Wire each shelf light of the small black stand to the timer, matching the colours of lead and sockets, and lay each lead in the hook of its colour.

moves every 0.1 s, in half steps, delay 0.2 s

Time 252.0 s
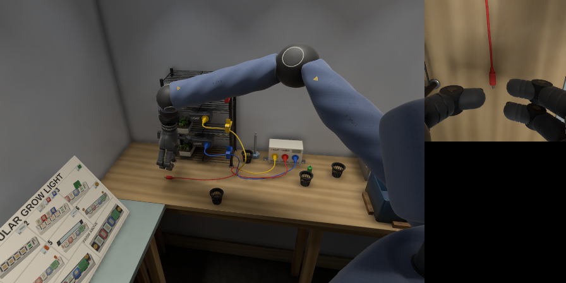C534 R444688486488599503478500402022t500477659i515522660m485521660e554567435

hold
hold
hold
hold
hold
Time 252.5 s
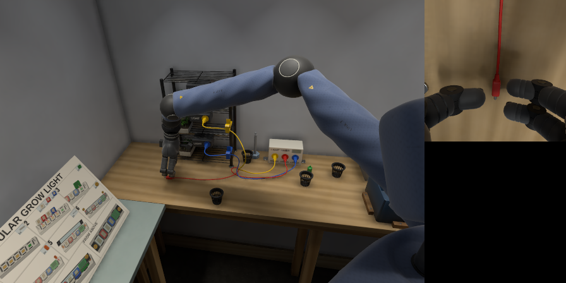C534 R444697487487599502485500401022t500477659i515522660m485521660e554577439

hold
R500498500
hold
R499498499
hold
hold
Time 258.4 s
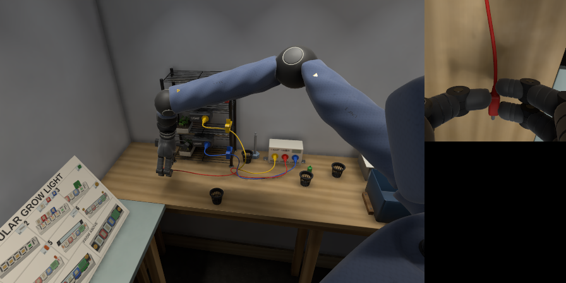C534 R443688478487599502484500401005t500484658i515510659m485514660e555569440

R500460497e493470499
R499462499e493472502
R500458497e493468502
R500452497e494464500
R500456497e493466499
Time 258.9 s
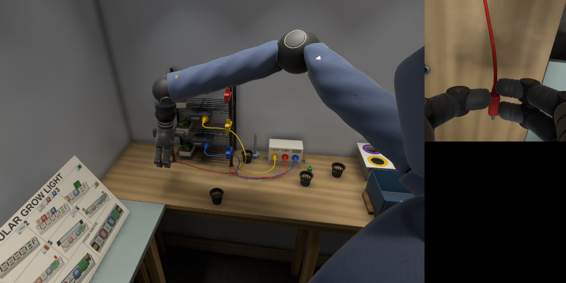C534 R443677478487599502484500401005t500484658i515510659m485514660e555558440

R500456497e493466499
R498458496e493468499
R497458497e493468499
R500460497e492470500
R500458497e494468500
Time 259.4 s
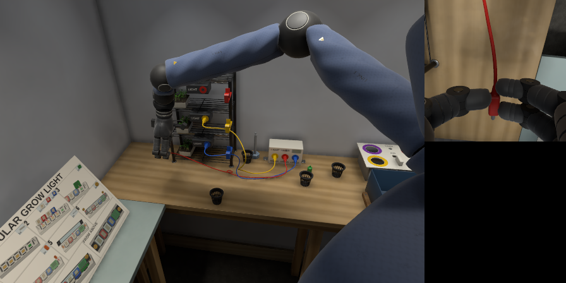C534 R442665478487599502484500401005t500484658i515510659m485514660e555545440

R500458497e494468500
R500458497e492468500
R500464497e493470502
R500476497e493482502
R500490497
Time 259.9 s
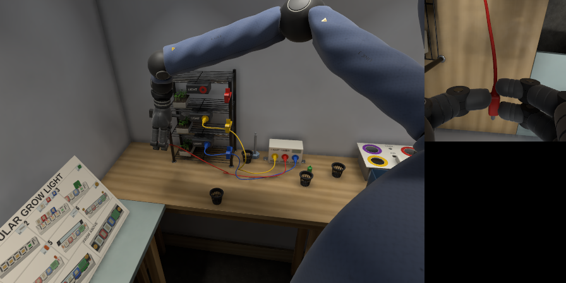C534 R443655478487599502484500401005t500484658i515510659m485514660e555535441

hold
hold
hold
hold
R518468484508500497500
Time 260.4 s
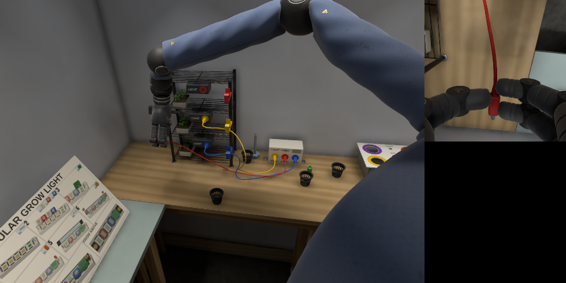C534 R443653478487599502484500401005t500484658i515510659m485514660e555534441

R537440469518502495500
R547422461524502492500t500511494i500491496
R549424461522502491500t500513493i500490495m500489495
R548426466522502491500t500514492i500489494m500488494e516426465
R547430470521502492500t500515492i500488494m500487494e516428465
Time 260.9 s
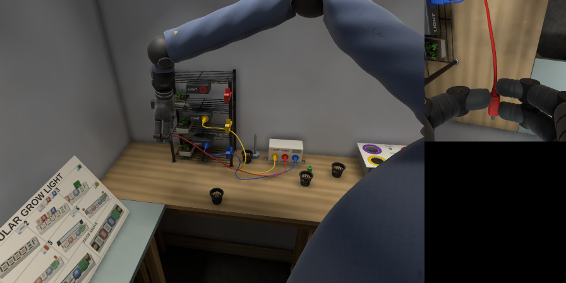C534 R450642473491598515483513402005t500484658i515509660m485514660e560523438

R548432474521502492500t500515491e515432463
R553434478519502491500
R557436485519502491500
R559436492521502492500
R562442500518502492500
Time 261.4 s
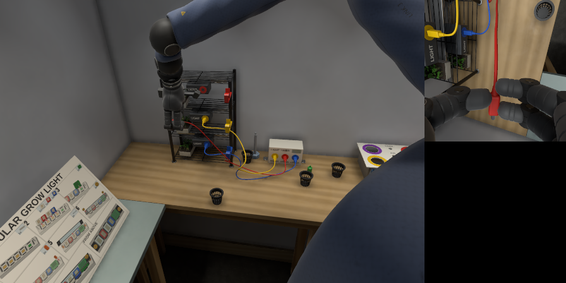C534 R464624467497594533483533407005t500484658i515509660m485514660e567503429

R564446507518502492500e526454472
R567448513518502492500e529454472
R571448514518502492500e533456473
R570448516518502492500t500514492i500489494m500488494
R567450516518502492500t500515491i500488493m500487493
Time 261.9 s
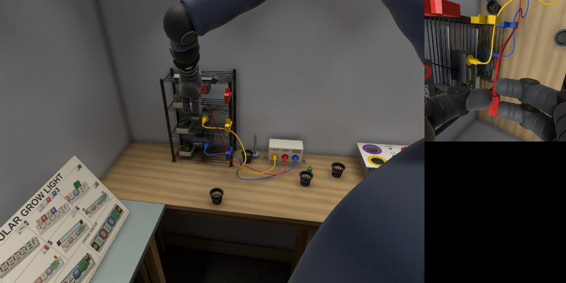C534 R481610469502587549485549414005t500484658i515509660m485514660e576489421

R541468508513502495500
hold
R497496497
hold
hold
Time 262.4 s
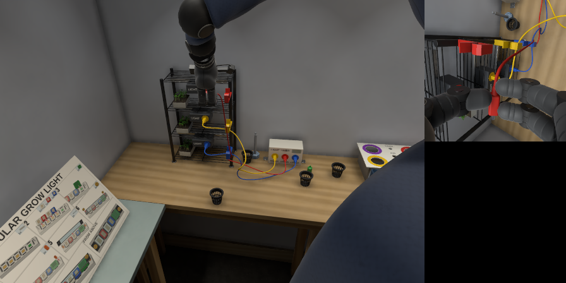C534 R492602473506582558486558420005t500484658i515509660m485514660e583482417

hold
R519492518495502482500
R537488540493504466500
R532488554494504468500e447512489
R524494557496504478500e457516496
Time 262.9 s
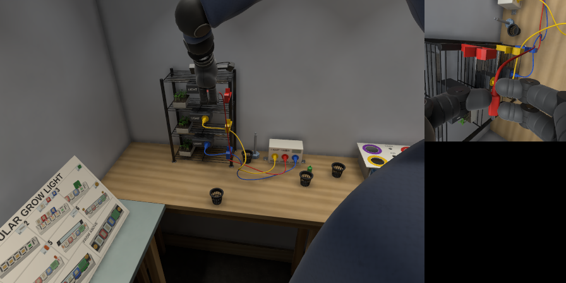C534 R495602475513582556490557419005t500484658i515509660m485514660e582482416

R512500555497502486500
R503508544500500492500
R490518526501500496500
R482528511
R483534501
